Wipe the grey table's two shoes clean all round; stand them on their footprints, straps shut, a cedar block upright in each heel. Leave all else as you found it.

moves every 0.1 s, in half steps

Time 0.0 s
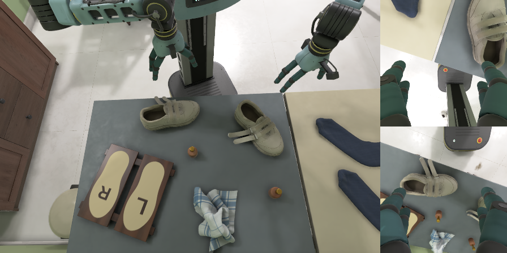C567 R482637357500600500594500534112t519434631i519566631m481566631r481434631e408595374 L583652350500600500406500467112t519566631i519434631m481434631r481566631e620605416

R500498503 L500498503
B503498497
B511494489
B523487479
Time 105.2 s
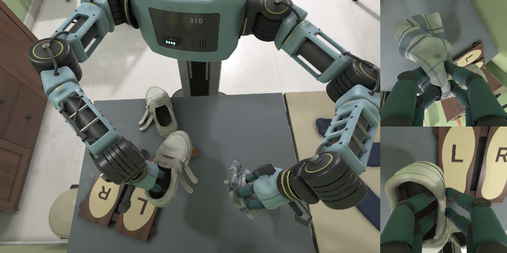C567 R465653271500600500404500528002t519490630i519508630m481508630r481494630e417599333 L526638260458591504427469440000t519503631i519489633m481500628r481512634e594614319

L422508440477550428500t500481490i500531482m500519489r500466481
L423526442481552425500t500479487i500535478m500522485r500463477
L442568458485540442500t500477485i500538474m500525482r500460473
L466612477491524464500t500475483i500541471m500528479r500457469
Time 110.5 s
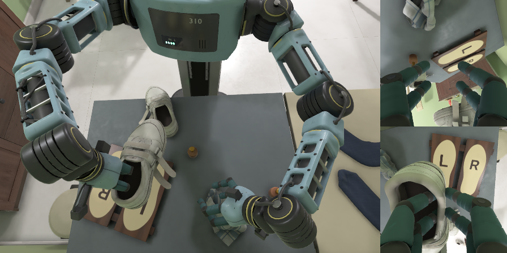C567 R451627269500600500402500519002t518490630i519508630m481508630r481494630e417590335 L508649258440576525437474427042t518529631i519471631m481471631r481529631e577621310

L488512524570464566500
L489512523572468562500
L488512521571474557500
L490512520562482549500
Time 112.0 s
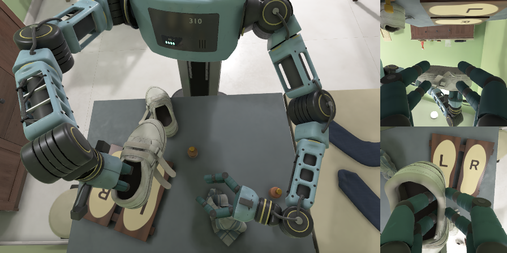C567 R451627269500600500402500519002t518490630i519508630m481508630r481494630e417590335 L504651263408517536463500407042t518529631i519471631m481471631r481529631e579639317

hold
hold
L477506509t500488500i500512500m500512500r500488500
L453516517
L423522526t500489500i500511500m500512500r500488500
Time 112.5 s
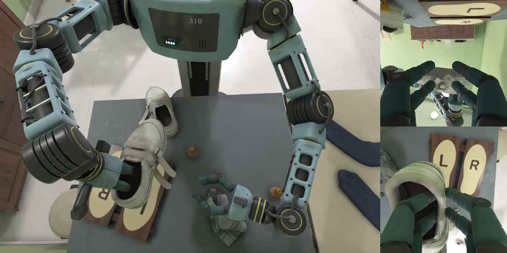C567 R452627269500600500402500519002t518490630i519508630m481508630r481494630e417590335 L500653265408517536463500407022t518519631i519481631m481480631r481520631e578640317

L405522532t500493498i500511497m500512497r500489497
L393514533500498497500t500497500i500503500m500503500r500497500
L395504532t500492497i500512495m500512495r500488496
L416490527t500501501i500498501m500498501r500501501
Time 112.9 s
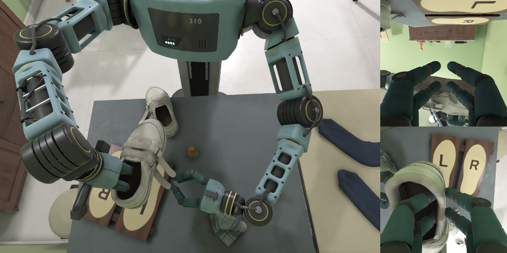C567 R451627269500600500402500519002t518490630i519508630m481508630r481494630e417590335 L482655269408518536464501407005t518511630i519490629m481490629r481510629e573643316

L444480521t500502501r500503501
L485468511
L520458503498500501500
L540450501
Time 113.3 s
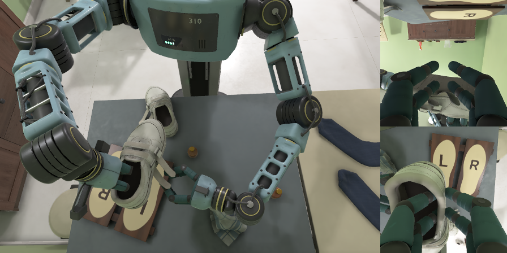C567 R451627269500600500402500519002t518490630i519508630m481508630r481494630e417590335 L480650271408518536464500407014t518515631i519485631m481486631r481515631e572643315

L544444503
L541438505
L534430510
Rt501521490m500464473r500537468 L526424516
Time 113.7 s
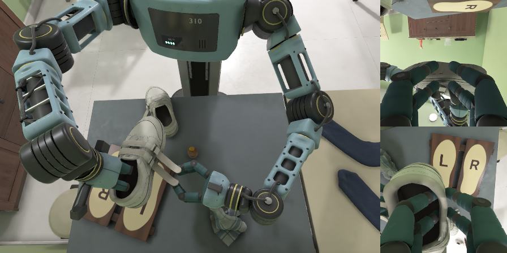C567 R451627269500600500402500518002t518490630i519508630m481509631r481495629e417590335 L487640271408518535464500407014t518515631i519485631m481485631r481515631e578639316

L517420520
Rm500462472r500535470 L502420523
L490420527
Rt501520490i500463472m500461471r500533472 L478424531r500500501e502470489
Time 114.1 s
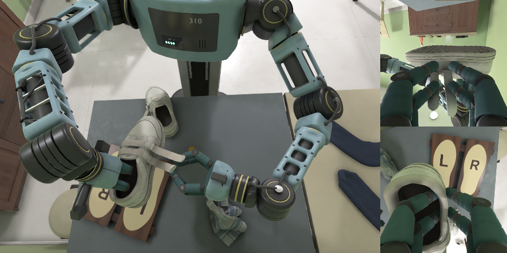C567 R451627269500600500402500518002t519490630i519508631m481510631r481496629e417590335 L487626275408518536464500407014t518515631i519485631m481485631r481515631e581635316

L471428531
L463432531
Rt500520490i500463471m500461471r500535470 L457438533
L450448534
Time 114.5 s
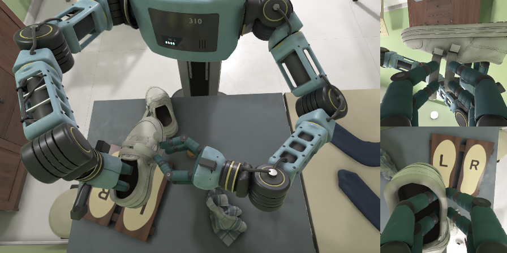C567 R451627269500600500402500518002t518490630i519508631m481510631r481496630e417590335 L481615279408518536464500407014t518515631i519485631m481485631r481515631e581631314

L445460533
L444472528
L450482524
L488486511
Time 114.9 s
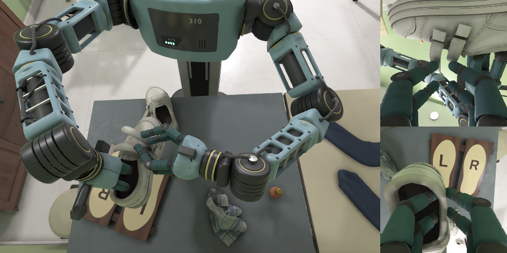C567 R451627269500600500402500519002t518490630i519508631m481509631r481496630e417590335 L473611283408518536463500407014t518515631i519485631m481485631r481515632e576629311

L533488498
L580488484
L608490476
L628500469
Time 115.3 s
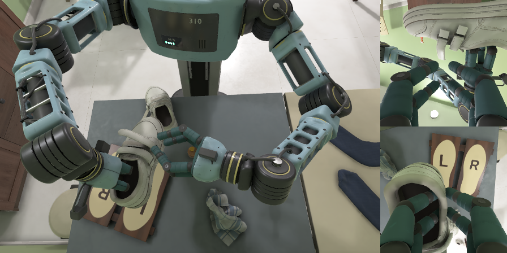C567 R451627269500600500402500519002t518490630i519508631m481509631r481495630e417590335 L482609281408518535464500407014t518515631i519485631m481485631r481515632e582628313

L636510463
L624514467
L600514475
L561508485
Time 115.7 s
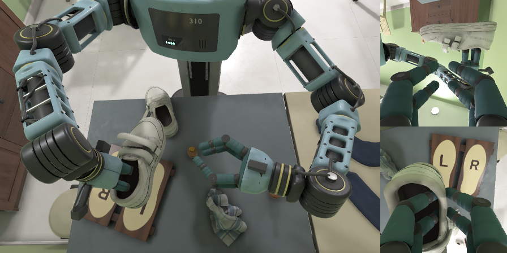C567 R452627269500600500402500519002t518490630i519508631m481509631r481495630e417590335 L503611276408518535464500407014t518515631i519485631m481485631r481515632e590628318

L528504494
hold
hold
hold
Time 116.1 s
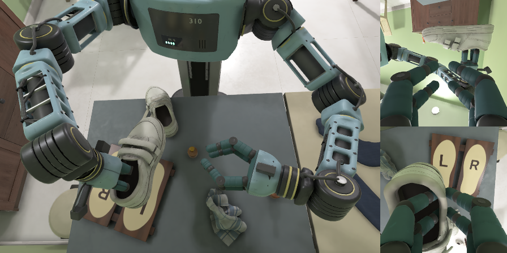C567 R451627269500600500402500519002t518490630i519508631m481509631r481495630e417590335 L507611275408518536464500407014t518515631i519485631m481485631r481515632e591628319

hold
Rm500461470r500535471
R500500503502496499500
R503506498503484500500
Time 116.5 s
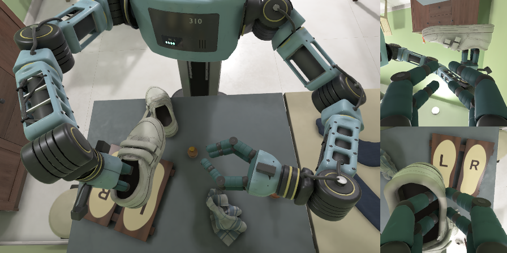C567 R452628268500600501402500517002t518490630i519508631m481509631r481495630e417590335 L507611275408518536464500407014t518515631i519485631m481485631r481515632e591628319

R511516492504466502500e531504492
R521528488502444503500
R528536484501426502500
R532542487500412500500
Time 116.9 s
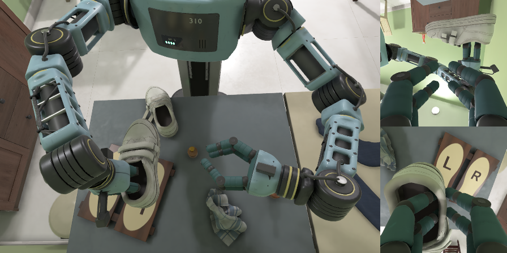C567 R455632266498600502400498491002t518490630i519508631m481509631r481495630e422592333 L507611275408518536464500407014t518515631i519485631m481485631r481515632e591628319

R535546490500408500500
R538548497499404498500
R538548502499404498500
R540546508500404497500e513520493
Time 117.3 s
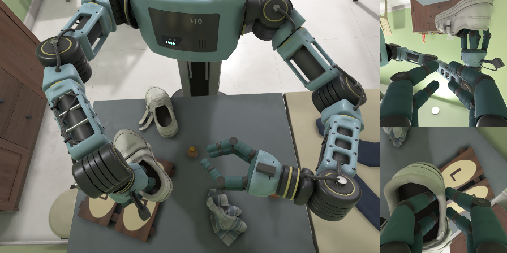C567 R461640264498600500420498439002t518490630i519508630m481509631r481495630e425596331 L507612275408518536464500407014t518515631i519485631m481485631r481515632e591628319

R538546512502404499500
R535546517500404500500
R531546519500404500500
R526546523500406500500
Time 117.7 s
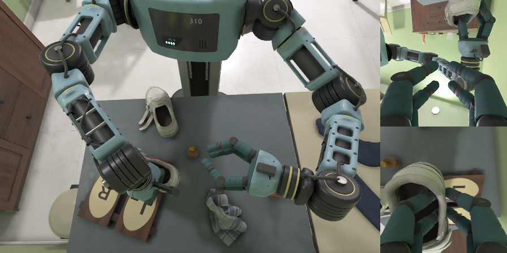C567 R468650267498600499472498404002t518490630i519508630m481509631r481495630e425600331 L507611275408518536464500407014t518515631i519485631m481485631r481515632e591628319

R522546526502406499500
R516546528502406499500e484518502
R511546529502404499500
R503546528500404500500
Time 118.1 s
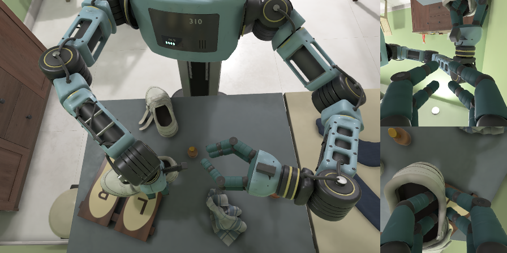C567 R471658271499600498528498404002t518490630i519508630m481509631r481495630e422603331 L507612275408518536464500407014t518515631i519485631m481485631r481515632e591628319

R496546528500404500500
R487546527500404500500
R482546523500406500500
R475544520500408500500e471520508
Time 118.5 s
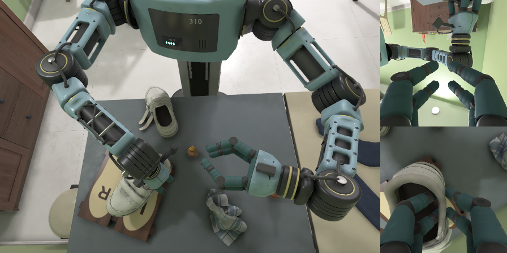C567 R469666275501600498575498434002t518490630i519508630m481509631r481495630e417608332 L507611275408518536464500407014t518515631i519485631m481485631r481515632e591628319

R473536517500414500500
R475520513500430500500
R480506510500450500500
hold
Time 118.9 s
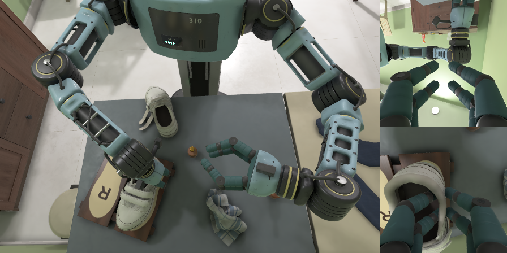C567 R465670276502600499595497468002t518490630i519508630m481509631r481495630e412610333 L507612275408518536464500407014t518515631i519485631m481485631r481515632e591628319

hold
R497496502500498503500
hold
hold
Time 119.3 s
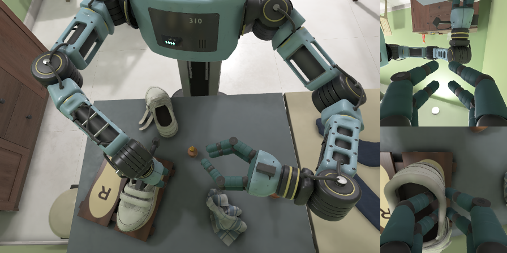C567 R465670276502600499595498470002t518490630i519508630m481509631r481495630e412610333 L507612275408518536464500407014t518515631i519485631m481485631r481515632e591628319

R500516503495502496500
R500534503491504491500
R500542503490504490500
R497538502493502493500
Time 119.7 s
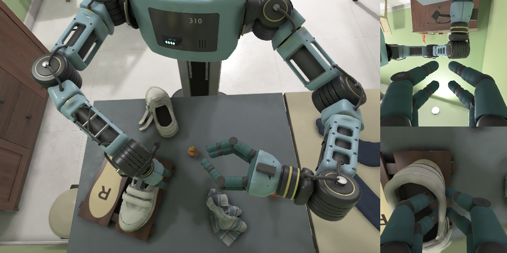C567 R465675276506600495595493468002t518490630i519508630m481509631r481495630e409613334 L507611275408518536464500407014t518515631i519485631m481485631r481515632e591628319

R498532501
R500526503
R500516503
hold
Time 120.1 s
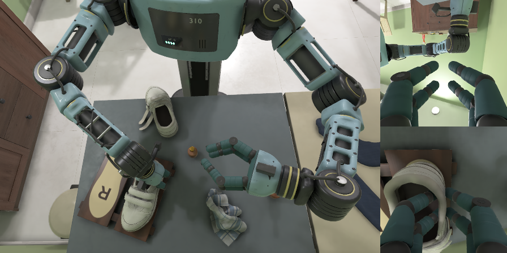C567 R465680276507600494595492468002t518490630i519508630m481509631r481495630e409616335 L507611275408518536464500407014t518515631i519485631m481485631r481515632e591628319

hold
hold
R498500501499500498500t500510496i500479488m500478487r500520488
Rt500501500i500501500m500500501r500499500
Rt500498500i500502500m500502500r500498500
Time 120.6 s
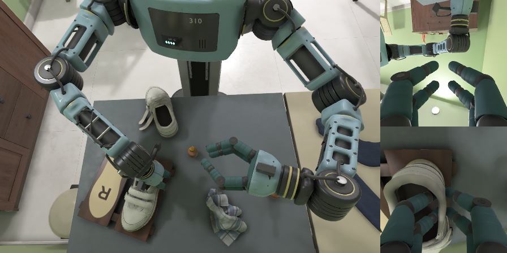C567 R465680276507600495594491468004t518489631i519509631m481509631r481493631e409616335 L507612275408518536464500407014t518515631i519485631m481485631r481515632e591628319

Rt500496500i500504500m500504500r500497500
Rt500491500i500509500m500509499r500488500
Rt500490500i500511500m500509500r500487500
Rt500495500i500507500r500491500
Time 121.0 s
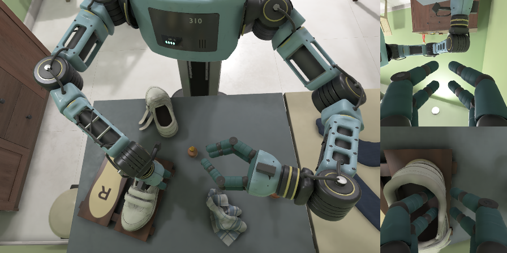C567 R465680276507600494594491468021t518481631i519517631m481517631r481484631e408616335 L507612275408518536464500407014t518515631i519485631m481485631r481515632e591628319

Rm500503500
Rt500501500
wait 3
R498486504
R498462504e502478496
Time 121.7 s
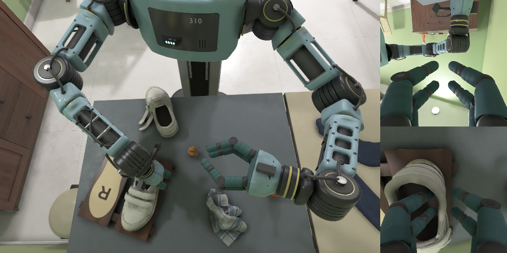C567 R465679276507600494594491468024t518480631i519520631m481520631r481480631e408616335 L507611275408518536464500407014t518515631i519485631m481485631r481515632e591628319

R500436503
R498418501
R487422489495500504500
R467440467487500512500
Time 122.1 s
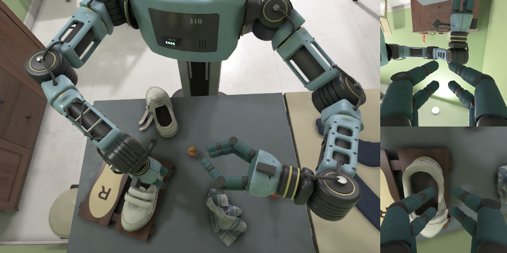C567 R464667275506600492595491469024t518480631i519520631m481520631r481480631e408610335 L507611275408518536464500407014t518515631i519485631m481485631r481515632e591628319

R446462443478500518500
R434478426472500523500
R438498431474500522500
R454522450480500517500e508500497
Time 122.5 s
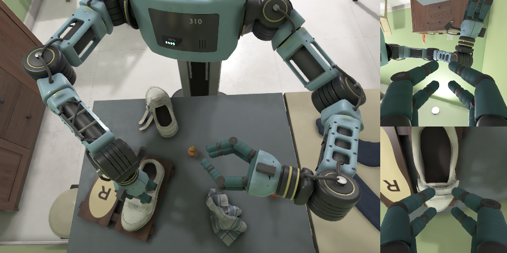C567 R454664263495598479595498469024t518480631i519520631m481520631r481480631e408607335 L507611275408518536464500407014t518515631i519485631m481485631r481515632e591628319

R473538473
R487540489494500505500
R496530498
hold
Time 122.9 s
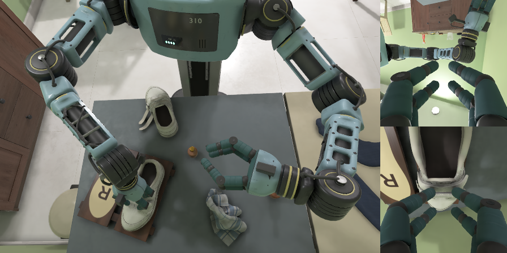C567 R452668260492596475595500469024t518480630i519520631m481520631r481480631e409608335 L507611275408518536464500407014t518515631i519485631m481485631r481515632e591628319

R495508494
R491500477t501499501
R486500463
R485504459
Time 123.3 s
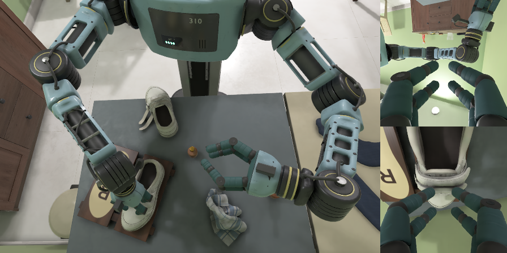C567 R450669256492597475595500469025t519479631i519520631m481520631r481480631e411609334 L507612274408518536464500407014t518515631i519485631m481485631r481515632e591628319

R488514469
R493524483
R496524495
R497516500
